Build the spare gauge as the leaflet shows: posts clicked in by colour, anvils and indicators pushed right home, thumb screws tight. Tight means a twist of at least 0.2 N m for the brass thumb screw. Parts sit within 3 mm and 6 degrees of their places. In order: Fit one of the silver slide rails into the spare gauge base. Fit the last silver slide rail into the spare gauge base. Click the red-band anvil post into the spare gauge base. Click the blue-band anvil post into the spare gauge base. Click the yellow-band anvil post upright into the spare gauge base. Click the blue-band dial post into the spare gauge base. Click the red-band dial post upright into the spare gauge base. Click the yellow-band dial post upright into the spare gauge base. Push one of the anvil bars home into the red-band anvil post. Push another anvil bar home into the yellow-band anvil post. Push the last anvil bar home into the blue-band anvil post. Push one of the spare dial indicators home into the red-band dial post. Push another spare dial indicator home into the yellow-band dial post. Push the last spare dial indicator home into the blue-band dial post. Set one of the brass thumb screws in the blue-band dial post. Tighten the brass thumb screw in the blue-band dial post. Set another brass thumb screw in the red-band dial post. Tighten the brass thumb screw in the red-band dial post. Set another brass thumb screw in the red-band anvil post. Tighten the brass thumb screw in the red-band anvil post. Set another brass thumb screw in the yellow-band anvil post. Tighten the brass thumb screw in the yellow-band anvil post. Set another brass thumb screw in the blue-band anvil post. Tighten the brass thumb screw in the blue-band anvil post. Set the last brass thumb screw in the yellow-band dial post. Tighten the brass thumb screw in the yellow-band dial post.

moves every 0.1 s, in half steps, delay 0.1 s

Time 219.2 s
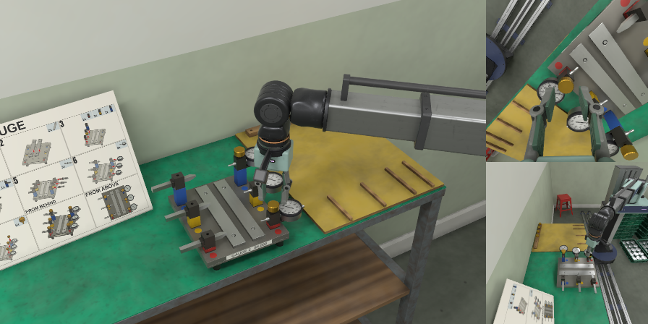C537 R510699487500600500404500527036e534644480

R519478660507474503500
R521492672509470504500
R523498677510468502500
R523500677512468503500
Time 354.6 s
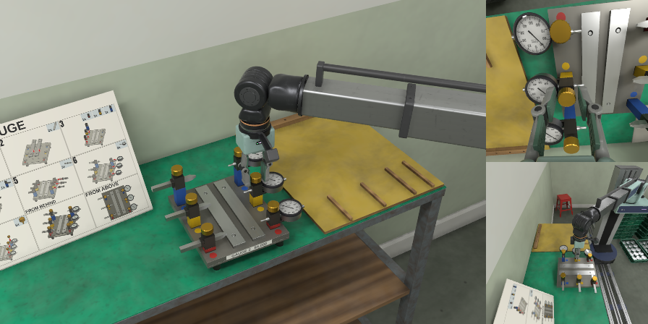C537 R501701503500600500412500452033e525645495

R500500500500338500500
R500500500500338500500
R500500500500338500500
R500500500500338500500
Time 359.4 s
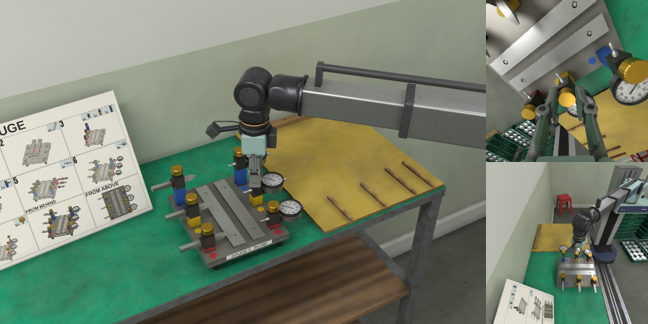C537 R501701503500600500512500599024e524645495

hold
R500500500500486500510
R500500500500468500508
R500500500500426500500
R500500500500386500500
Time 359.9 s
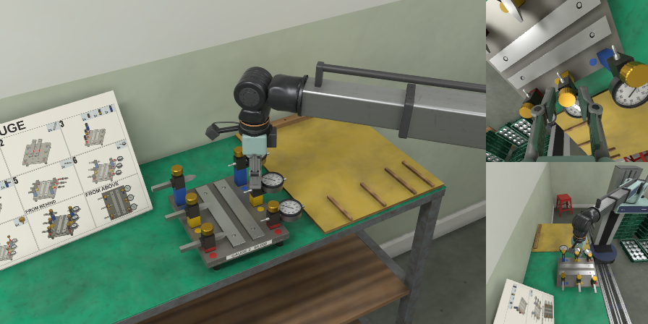C537 R501701503500600500502500600033e524645495

R500500500500356500500
R500500500500344500500
R500500500500340500500
R500500500500338500500
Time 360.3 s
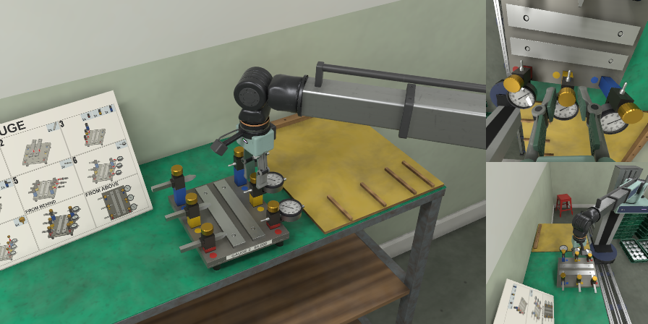C537 R501701503500600500433500574032e524645495

R500500500500338500500
R500500500500338500500
R500500500500338500500
R500500500500338500500
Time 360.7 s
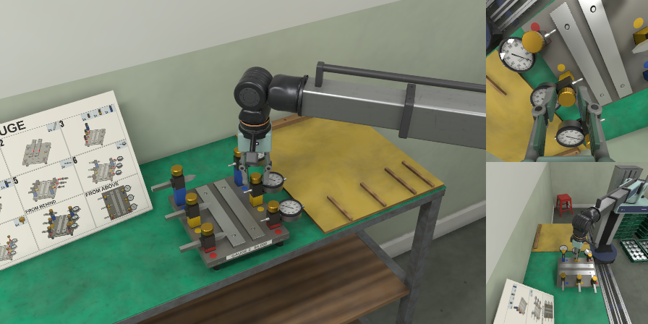C537 R501701503500600500400500494032e525645495

R500500500500338500500
R500500500500338500500
R500500500500338500500
R500500500500338500500
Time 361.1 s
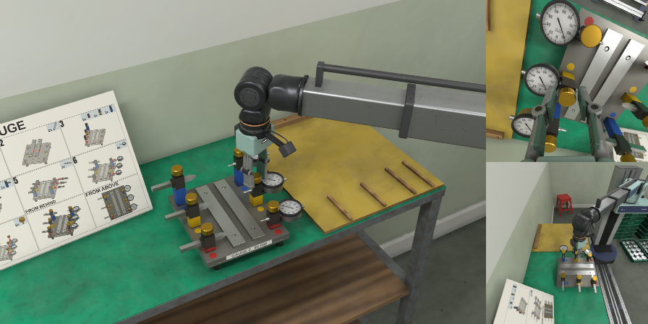C537 R501701503500600500442500418032e525645495

R500500500500338500500
R500500500500338500500
R500500500500338500500
R500500500500338500500
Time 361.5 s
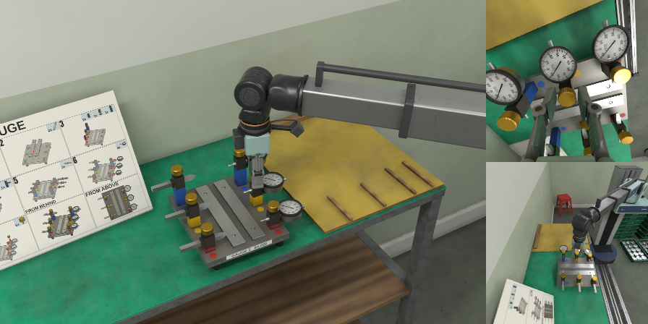C537 R501701503500600500527500404032e525645496

R500500500500338500500
R500500500502338501500
R500500500502338501500
R500500500500338500500
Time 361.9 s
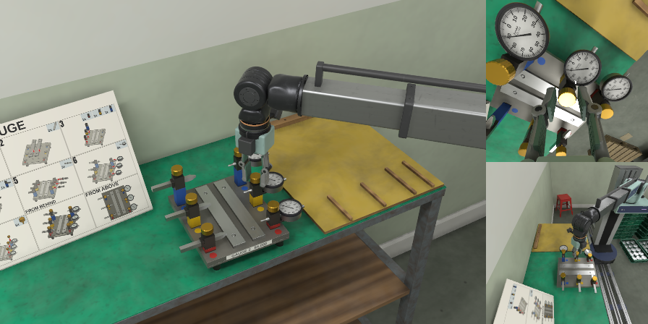C537 R501701503500600500592500461032e524645496

R500500500500338500500
R500500500500338500500
R500500500500338500500
R500500500500350500467
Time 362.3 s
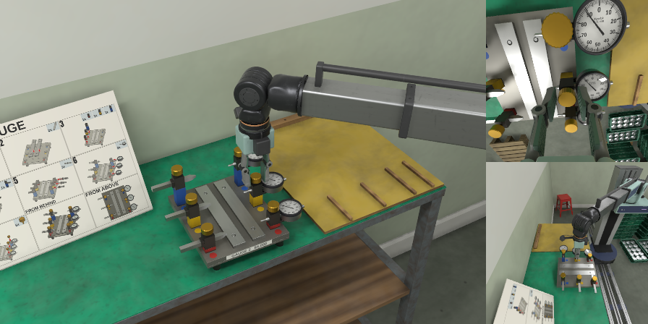C537 R501701503500600500588500548032e524645496

hold
R500500500500468500500
R501500498500546500500
R500500500500602500500
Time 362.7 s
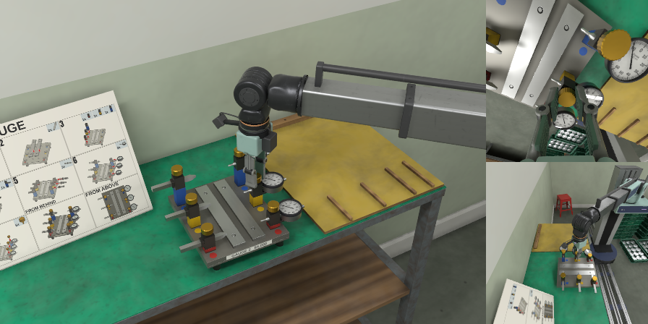C537 R501701503500600500554500584024e524645496

R500500500500636500500
R500500500500648500500
R500500500500652500500
R501500498500652500500
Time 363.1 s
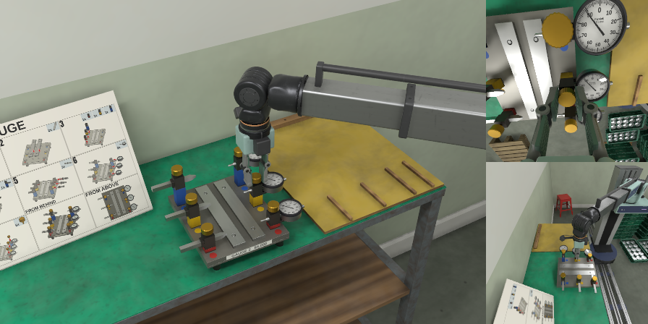C537 R501701503500600500596500528024e524645496

R501500498500654500500
R500500500500654500500
R498500499500654500500
R498500499500654500500
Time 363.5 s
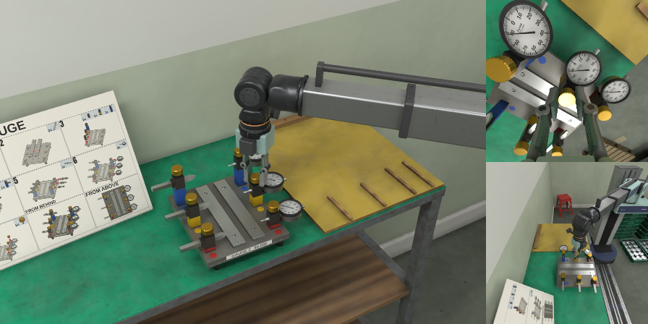C537 R501702503500600500585500447024e525645496

R498500499500652500500
R498500499500652500500
R498500499500654500500
R498500499500654500500
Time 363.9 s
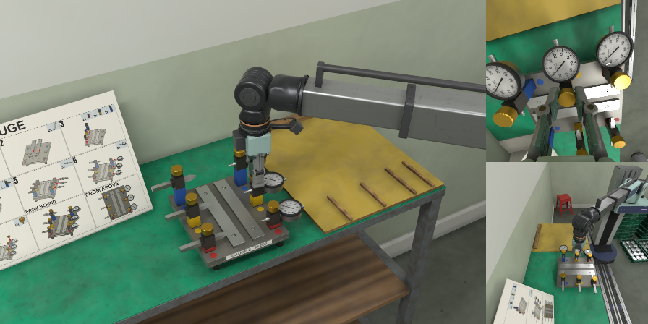C537 R501702503500600500517500401024e525645495

R498500499500654500500
R498500499500654500500
R498500499500654500500
R498500499500654500500
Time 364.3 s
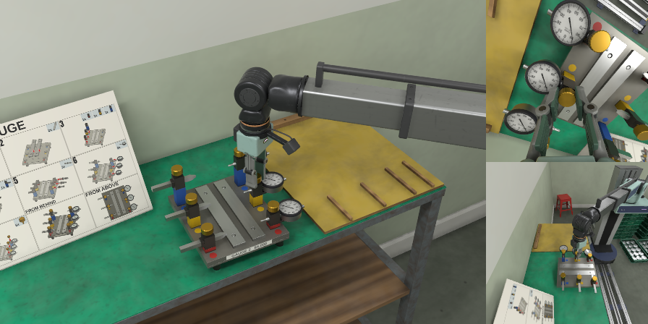C537 R501702503500600500437500423024e525645495

R500500500500652500500
R500500500500652500500
R500500500500654500500
R500500500500648500500
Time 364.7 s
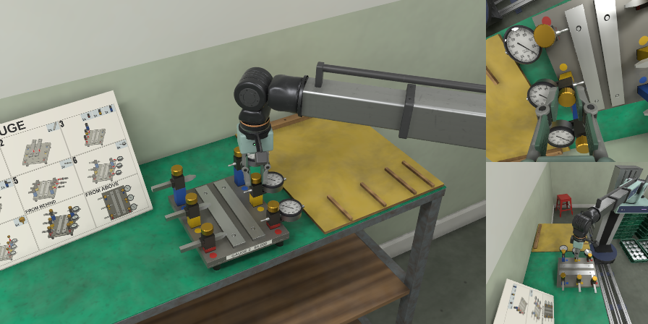C537 R501702503500600500400500495024e524645495

R500500500500608500500
R500500500500562500500
R500500500500526500500
hold
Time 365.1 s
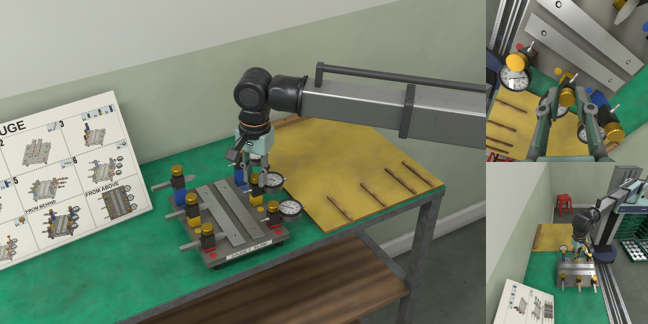C537 R501702502500600500413500549024e524645495

hold
hold
R500500500500502500512
hold
hold
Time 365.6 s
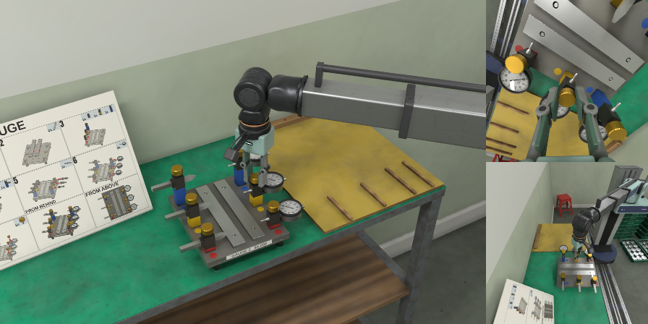C537 R501702502500600500414500551024e524645495

hold
hold
hold
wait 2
R500472500500498500500
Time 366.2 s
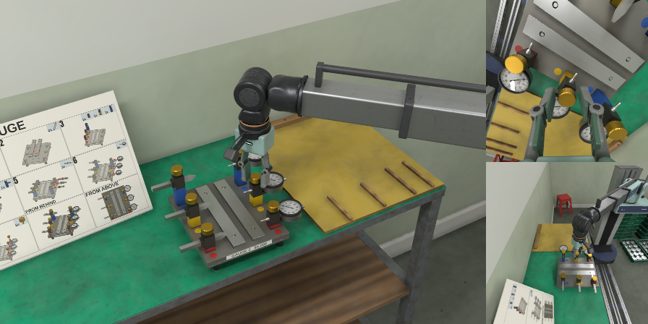C537 R501702503500600500414500551036e524645495

R500438500500492500500
R500394500500472500500
R500364496500450500540
R496346480500428500540
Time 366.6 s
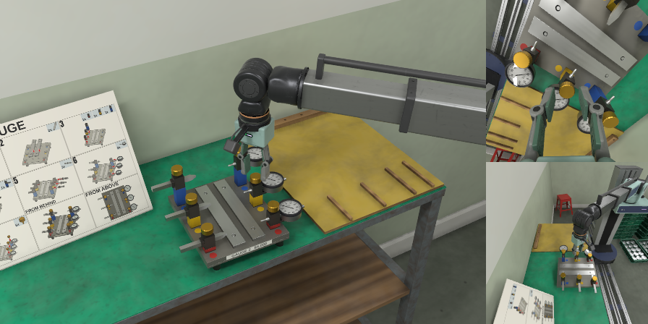C537 R501694503500600500412500547036e524639495

R493344457500414500540
R485370416500404500540
R479406383500402500540
R474448363500412500500
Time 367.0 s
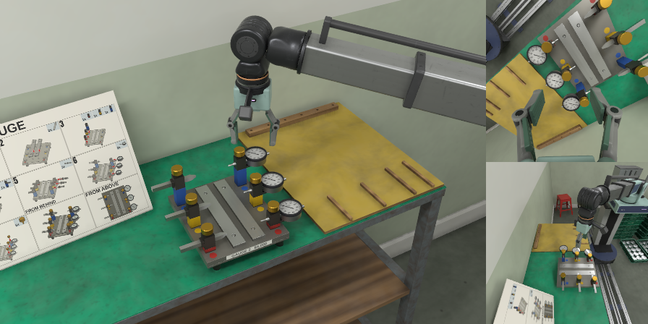C537 R500670497500600500400500506078e523618491

R475478366500426500500
R483496391500446500500
R491506419498464499500
R496508450
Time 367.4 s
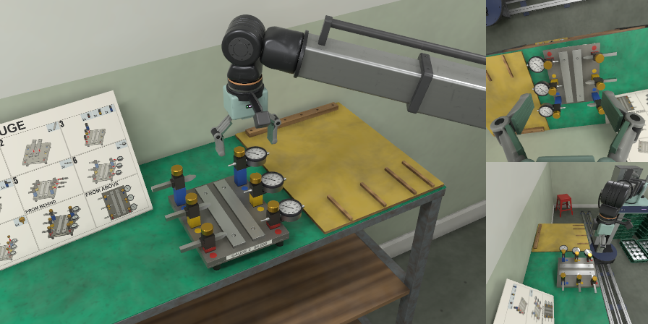C537 R496663476500600500407500462096e520612472

R499506473498492499500
hold
hold
hold
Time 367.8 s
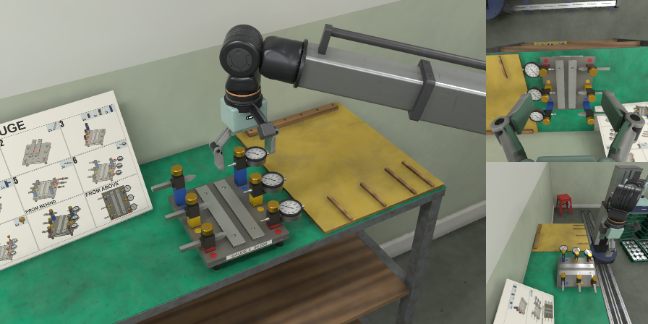C537 R495665470500600500411500455096e519613467

hold
hold
hold
hold
